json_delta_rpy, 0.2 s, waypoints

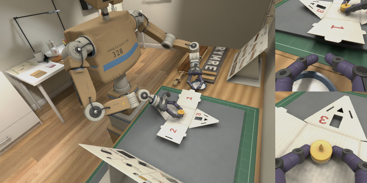R 485 -85 873, 78 32 -53, 38 -92 0, 32, tips 0 -25 146, 0 24 146. L 501 157 880, 30 -82 -48, -94 -34 0, 10, tips 0 14 145, 0 -12 146. Base. Camera 677 -685 1529, -49 62 -61, 84 52 -14

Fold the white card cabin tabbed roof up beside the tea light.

{"right": {"position": {"x": 3.1, "y": -1.1, "z": -2.0}, "grip": 0.14, "thumb": {"thumb_x": 0.0, "thumb_y": 7.4, "thumb_z": -1.9}, "index": {"index_x": 0.0, "index_y": -12.4, "index_z": -3.7}}, "left": {"position": {"x": -0.4, "y": -1.1, "z": -3.1}, "grip": 0.11, "thumb": {"thumb_x": 0.0, "thumb_y": 1.7, "thumb_z": 0.7}, "index": {"index_x": 0.0, "index_y": -2.8, "index_z": 0.8}}, "base": {"forward": 0.0, "left": -0.1, "turn_left": 0.0}}
